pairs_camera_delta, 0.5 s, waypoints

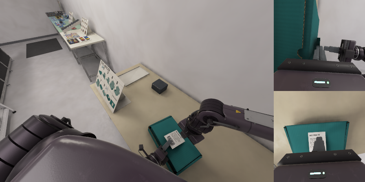R 272 261 531, 6 64 77, 44 67 -59, 0. L 188 301 533, 75 -40 52, 10 -72 -69, 0. Base. Head 26 49. Camera 717, 0 -66 -75

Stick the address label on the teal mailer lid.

R: position x=-6 y=+20 z=+38 rotation rx=+0.1 ry=+0.1 rz=+0.2 grip=+1 | L: position x=-3 y=+12 z=+9 rotation rx=-1.0 ry=-0.8 rz=+0.8 grip=-1 | base forward=-1 left=+0 turn_left=+0.0
